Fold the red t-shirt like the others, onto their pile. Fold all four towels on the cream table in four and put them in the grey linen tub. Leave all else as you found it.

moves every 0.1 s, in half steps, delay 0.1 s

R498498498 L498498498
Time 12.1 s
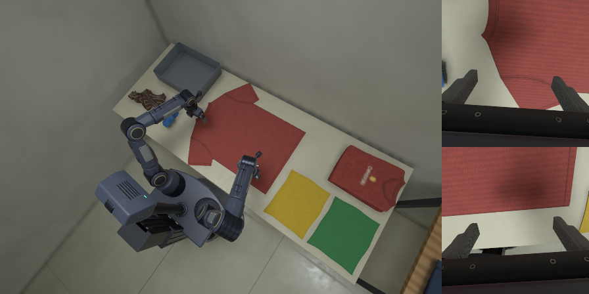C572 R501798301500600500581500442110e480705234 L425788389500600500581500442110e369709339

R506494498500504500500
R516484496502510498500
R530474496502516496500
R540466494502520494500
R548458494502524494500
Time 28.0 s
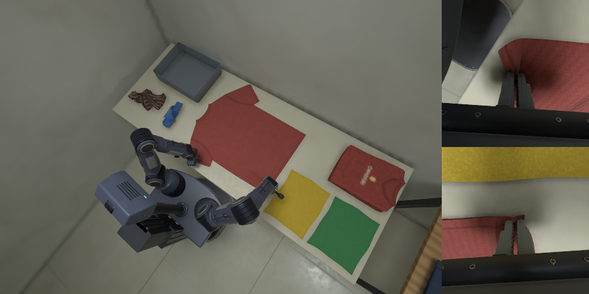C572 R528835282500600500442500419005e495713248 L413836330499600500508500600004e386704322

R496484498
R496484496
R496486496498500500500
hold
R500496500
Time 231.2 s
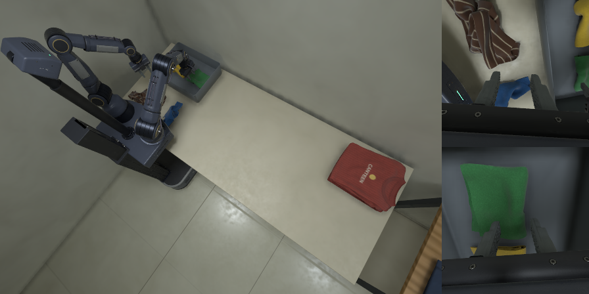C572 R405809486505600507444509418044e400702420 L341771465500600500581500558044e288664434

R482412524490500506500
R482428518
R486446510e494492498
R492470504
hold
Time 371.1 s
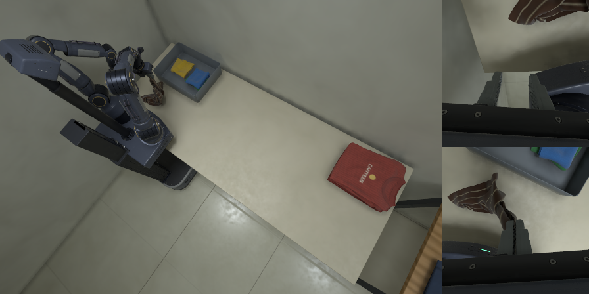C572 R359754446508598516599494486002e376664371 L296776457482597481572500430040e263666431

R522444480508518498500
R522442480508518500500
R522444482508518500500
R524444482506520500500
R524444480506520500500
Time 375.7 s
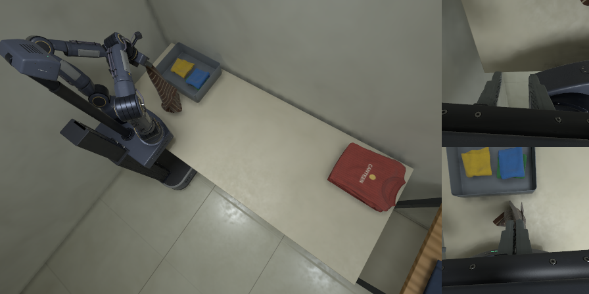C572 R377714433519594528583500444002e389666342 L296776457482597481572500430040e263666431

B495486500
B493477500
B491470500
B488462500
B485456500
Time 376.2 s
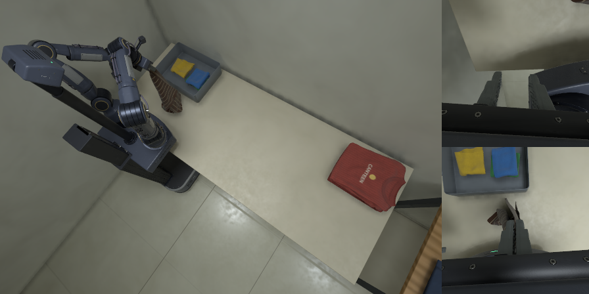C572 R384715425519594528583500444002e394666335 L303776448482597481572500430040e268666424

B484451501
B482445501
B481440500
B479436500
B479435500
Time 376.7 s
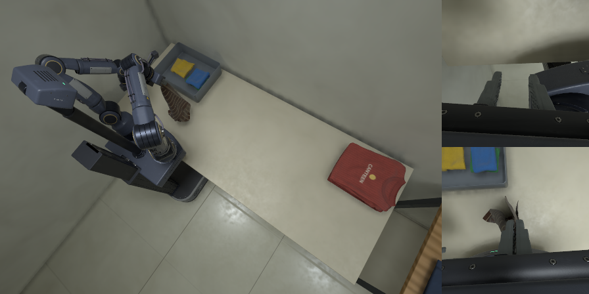C572 R402714401519594528583500444002e412666312 L321776424482597481572500430040e286666401

B478432501
B478430501
B478432500
B478432500
B479434500
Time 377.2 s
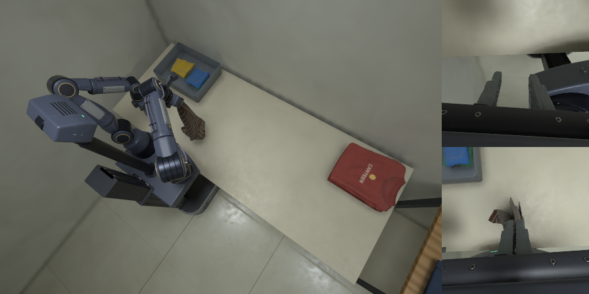C572 R426715371519594528583500444002e435666283 L345776394482597481572500430040e309666371

B480439500
B481443500
B483447501
B485453501
B487458500
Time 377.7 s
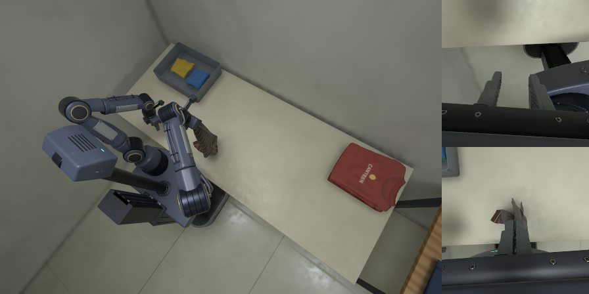C572 R446714345519594528583501444002e456666256 L365776368482597481572500431040e330666344

B489464500
B491473500
B493480500
B496488500
hold
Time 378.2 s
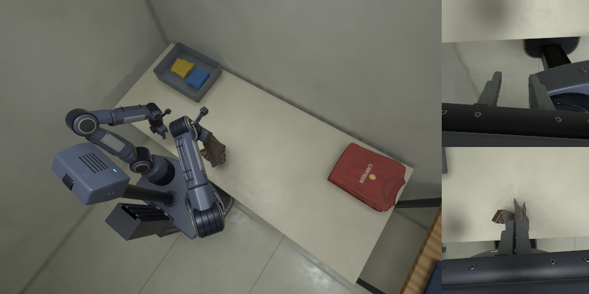C572 R456714332519594528583501444002e467666242 L375776355482597482572500431040e341666330

hold
hold
hold
hold
hold
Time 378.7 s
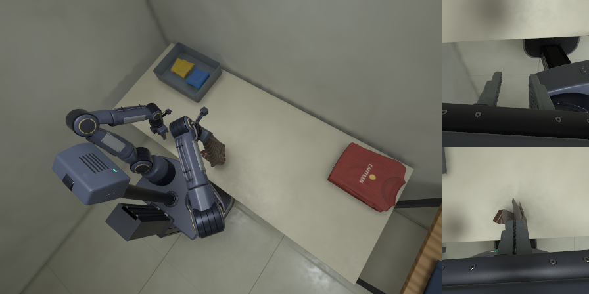C572 R456714332519594528583500444002e468666241 L375776355482597481572500431040e342666329

hold
hold
R500496500500498500500 L502500502500496498526
R502492502502494500500 L502500508500492498500
R502488504502490498500 L504498512498488496500
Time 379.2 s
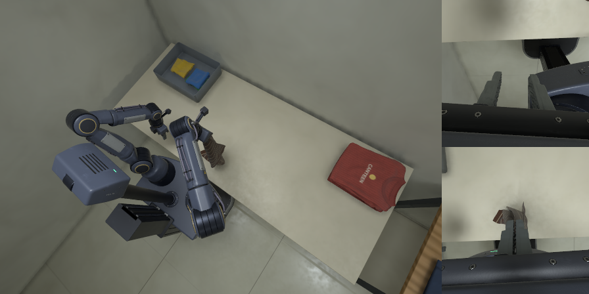C572 R456714332518594528583500445002e468666241 L375776356483597481573500432041e342666329

R504486506502488498500 L506498514498484496500
R504484508504486498500 L508500516498482494500
R504484508504484498500 L508500518498480494500
R504482508504482498500 L510500520496478494500
R506480510504480500500 L512500522496476492500
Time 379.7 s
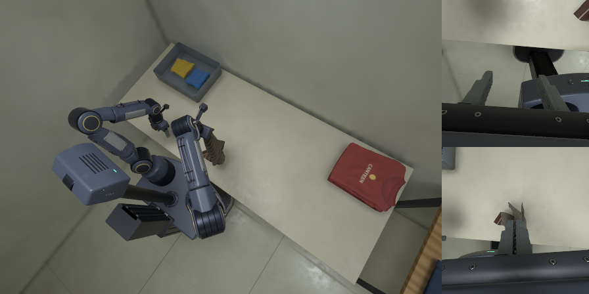C572 R457710334516593533590500456002e469666240 L377776360490597477583495445066e345666331

R508478512504478498500 L516502526498472492500
R508478512504476498500 L516502526498470492500
R506478512504476498500 L516502524496472490500
R506478514506474498500 L516500524496470490500
R506478514506474498500 L518502524496470490500
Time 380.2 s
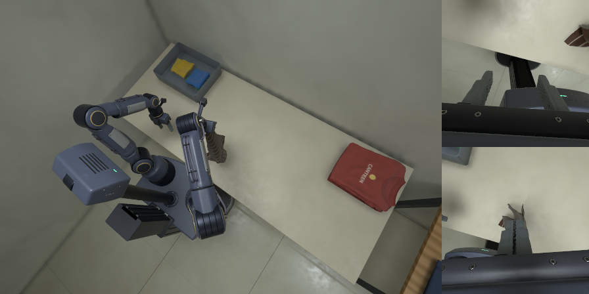C572 R460705338510591539597500476002e469666240 L381777367505596472594486468066e349666335

R506480512504476498500 L518502526496470492500
R506480512504476496500 L518502524496470492500
R506482512506476496500 L518502524498470490500
R506482510506476498500 L518502524498472490500
R506482510506476498500 L520502524496470490500
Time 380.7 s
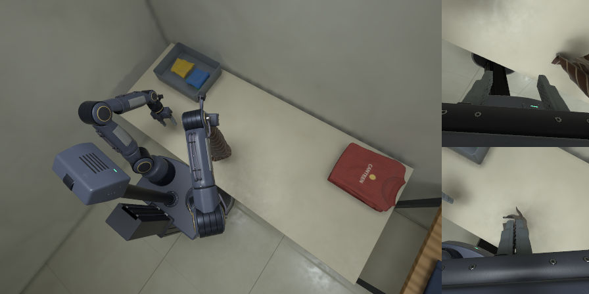C572 R462700342502589545600498499002e469666240 L387778374521594472597477496066e353667339

R506484512504476498500 L520504522496470492500
R506484512504476500500 L518504522496472492500
R504484512506476504500 L518502522492474492500
R504486510508476506500 L520502518488476492500
R506486510508476506500 L522504516482478492500
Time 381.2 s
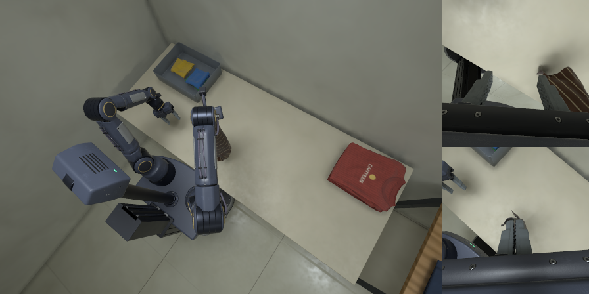C572 R463696346491587548598498520002e468666242 L392779381534590473593471522066e356669344

R508486510508478504500 L522504514478480492500
R506484512508478504500 L524506514476482492500
R506486510506476506500 L528506510476484492500
R508486508506476506500 L530506508474484492500
R510488508506478506500 L532508508474484492500
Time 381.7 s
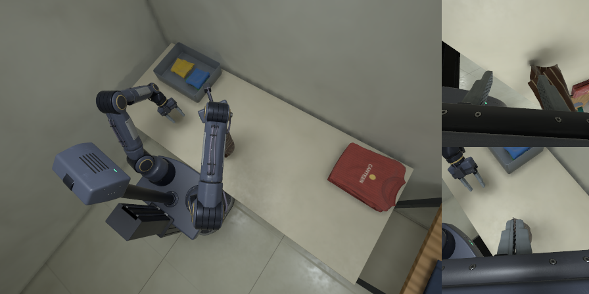C572 R465693349477583550591501541002e468665245 L399780385545581462586472544066e363674355

R508486508508478504500 L534510506476482492500
R508488506508476504500 L536510504476482492500
R508488506506476506500 L536510504476484492500
R510488506506476506500 L538512504476484492500
R512490508506476506500 L540514502474482494500
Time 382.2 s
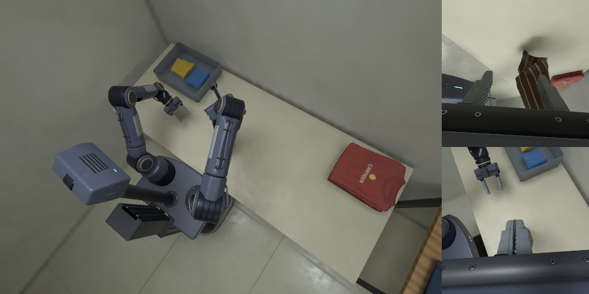C572 R468689352462579549580502559002e468665250 L408783387557567453576480562066e368682365

R512490506508478506500 L540514500474482494500e524534532
R510490506508478506500 L540512500476484492500
R508490504506480504500 L538510500480484492500
R508492504504482504500 L534510500482486494500
R508494502506482504500 L532510500482488494500
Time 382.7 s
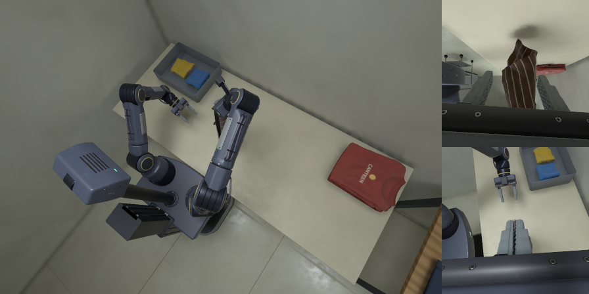C572 R471687354449574544567501574002e469665258 L419787387568553449564491576066e373691373

R508494502506484504500 L528510500484490496500
R506496502504488502500 L524508498486490496500
R504496500502490502500 L520506498490492496500
R502496500502492502500 L514504498492494498500
L508502498496496498500
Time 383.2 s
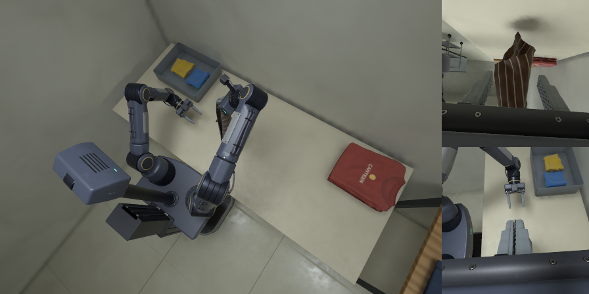C572 R473686355442571540558500582002e471666264 L426790387574543448558499582066e375697378

hold
hold
R500500496500498500500
hold
hold
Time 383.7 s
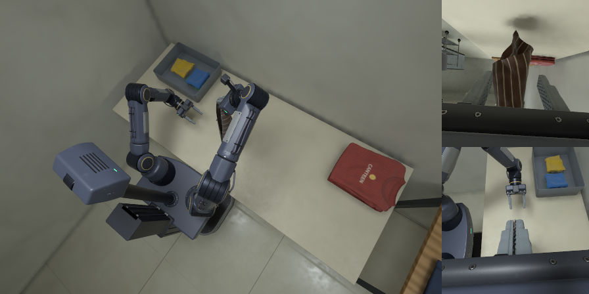C572 R473686355441571540556500583002e472667265 L427790387575542449556500583066e375698379

R498498498
hold
hold
hold
R502498500500504500500 L502498496500498500500
R506498504500510500500 L504496494500494500500
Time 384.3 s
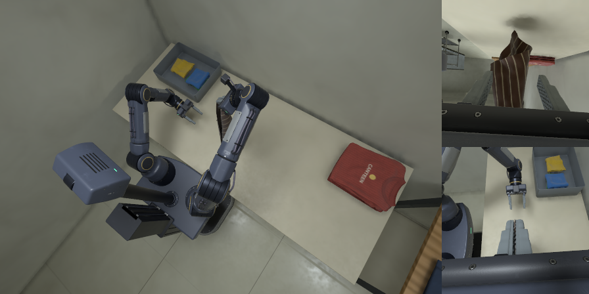C572 R473686356442571540556500583002e472667266 L427790387575542449556500583066e375698378

R508498506500514500500 L506496490500492500500
R510498508502518500500 L506496488500490500500
R512498512502522500500 L508496488500486500500
R514498514500524500500 L510494486500484500500
R516498516500528500500 L512494484500484500500
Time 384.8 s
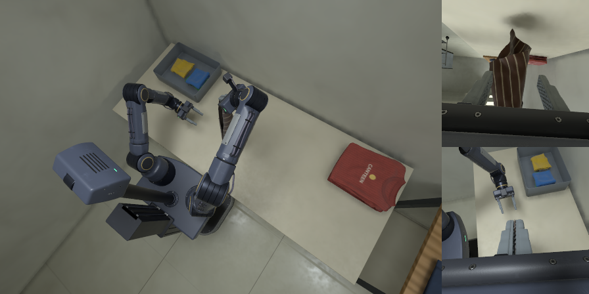C572 R476686359448570549569500573002e471666263 L429789385580542456548500588066e374695377

R518500516500530500500 L512494484500484500500
R516498516500528500500 L514494484500484500500
R516498514500528498500 L514494484500482500500
R514498514500528498500e486496490 L514496486500482500500
R514498514502530500500 L512496484500484500500
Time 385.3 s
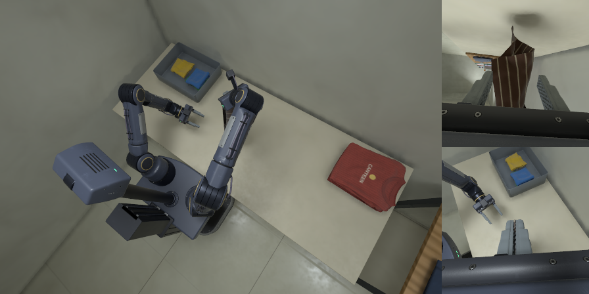C572 R481686364463571560585500553002e470665260 L432788381585542469534500594066e372691374

R512498514502530500500 L512494486502484500500
R514498512500530500500 L514494486500482502500
R512496512500528500500 L516494486500482500500
R512498512500528500500 L514494486500484500500
R512500512500528500500 L514494486500484500500
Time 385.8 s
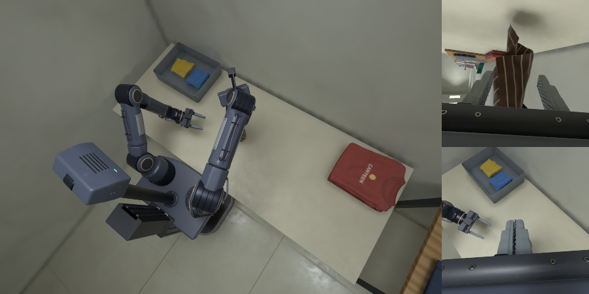C572 R484686368480571568596500528002e467664258 L436787378589542483518500598066e371687371

R510498510502530500500 L514494486500484500500
R508498510502530500500 L516494486500484500500
R510498508500528498500 L514494486500482500500
R510498510500528498500 L514496486500482500500
R508498510500530500500 L516496486502484500500
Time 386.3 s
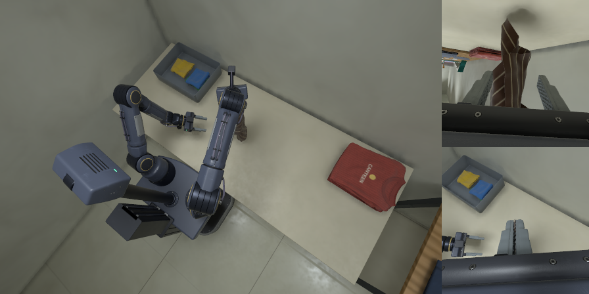C572 R488686371499571571600500502002e465664257 L440786374591542497503501600066e371685368

R508500508500528500500 L516496488502484500500
R506500506500526500500 L514494486500484500500
R506498504500524500500 L512496488500486500500
R504498504500520500500 L510496490500490500500
R502498504500516500500 L508498492500492500500
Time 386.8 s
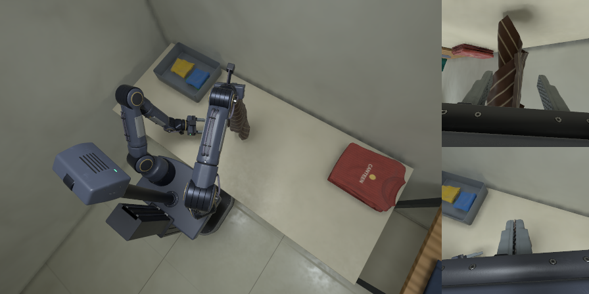C572 R490686373515571569598500478002e462663259 L444785372590543510489500599066e375684366

R500498502500512500500 L506496494500492500500
hold
hold
hold
hold
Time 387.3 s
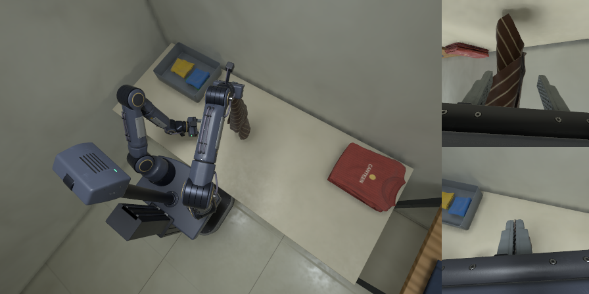C572 R490686374520571568596500472002e460663260 L445785371589543514485500599066e377683365

hold
hold
hold
hold
hold
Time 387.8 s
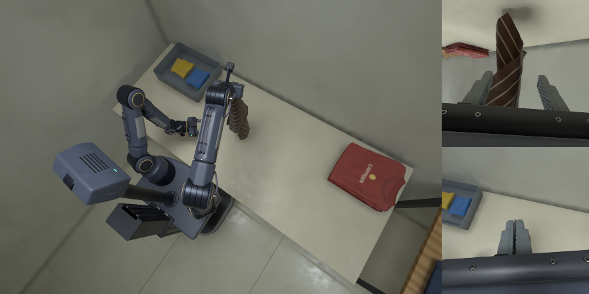C572 R490686374520571568596500472002e460663260 L445785371589543514485500599066e377683365

hold
hold
hold
hold
hold
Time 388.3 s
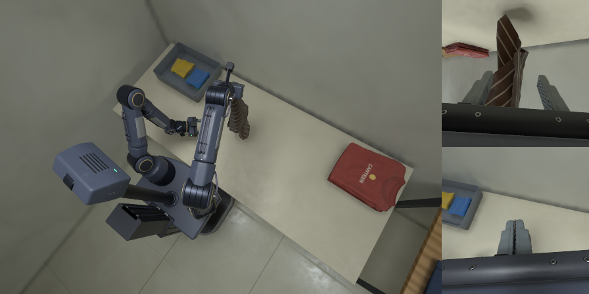C572 R490686374520571568596500472002e460663260 L445785371589543514485500599066e377683365

hold
hold
L510502498500498500480
L524504500500496500500
L534506502500494498500
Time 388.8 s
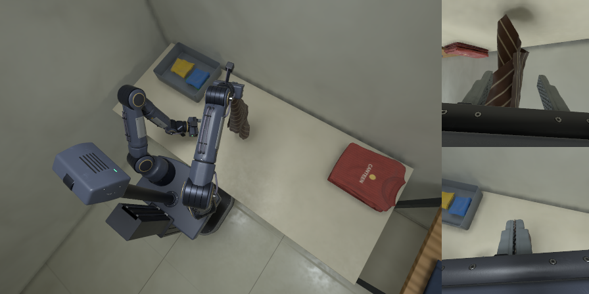C572 R490686374520571568596500472002e460663260 L447785371589543514484500599065e378684365

L538506502502492498500
L542506502502492498500
L542506502500494498500
L542508504500492498500
L540508502500492500500
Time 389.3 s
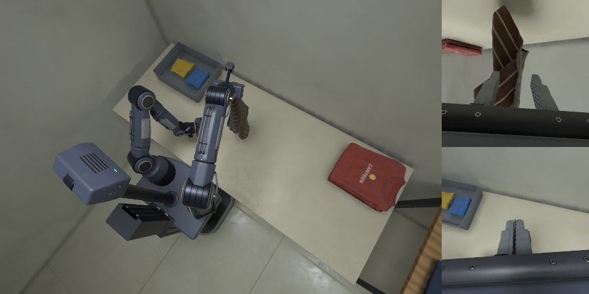C572 R490686374520571568596500472002e460663260 L458787372589541520478500598046e387687365

L534506500502494500500
L526504500502496498500
L514500500500496498500
hold
hold
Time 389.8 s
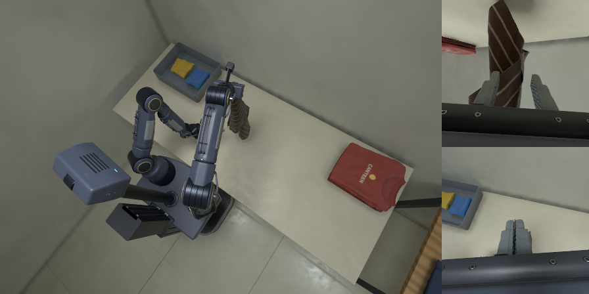C572 R490686374520571568596500472002e460663260 L465789372588540525473500596046e395689364

hold
hold
hold
L498500500
hold
hold
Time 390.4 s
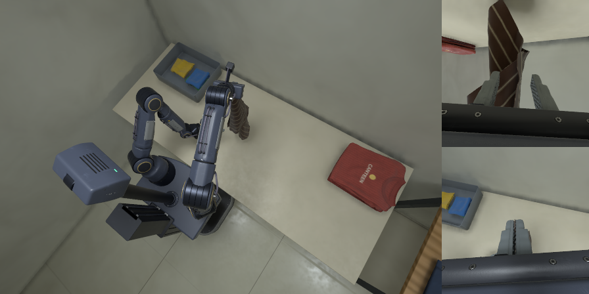C572 R490686374520571568596500472002e460663260 L465789373588540525473500596046e395689364

L498498500
hold
L500498500500500500484
L508504502
L516508504
L522512508
L526514510
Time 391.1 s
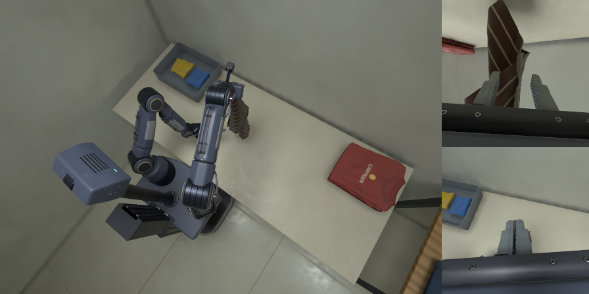C572 R490686374520571568596500472002e460663260 L468790374588540525473500596042e396691364

L528514510
L526514508
L524512508
L520510506
L510504504
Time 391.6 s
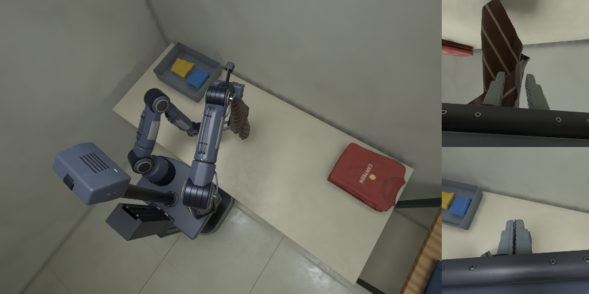C572 R490686374520571568596500472002e460663260 L475794377588540524473500596030e401695365

L502500500
hold
hold
hold
hold
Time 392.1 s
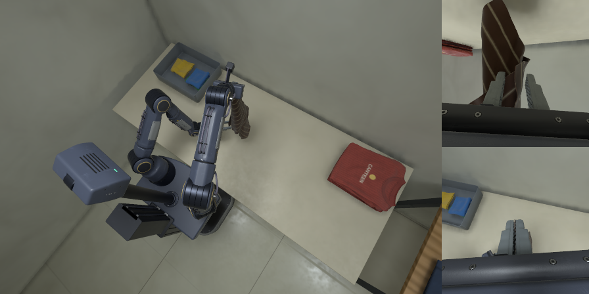C572 R490686374520571568596500472002e460663260 L476795377588540525473500596030e402696365

hold
hold
hold
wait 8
L502502500
L506506502
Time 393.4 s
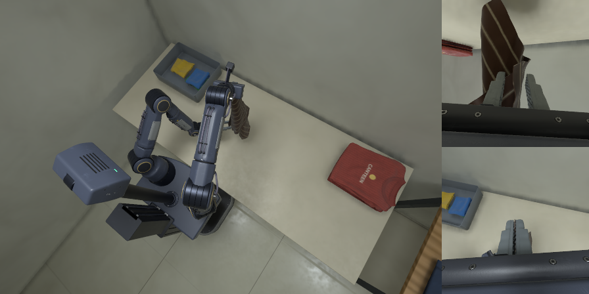C572 R490686374520571568596500472002e460663260 L476795377588540525473500596030e402696365

L508508504
L508508504
L508508504
L508508502
hold
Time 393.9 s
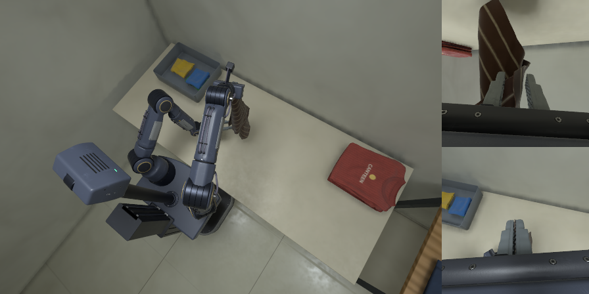C572 R490686374520571568596500472002e460663260 L478797378588540525473500596030e404698366

hold
hold
hold
hold
hold
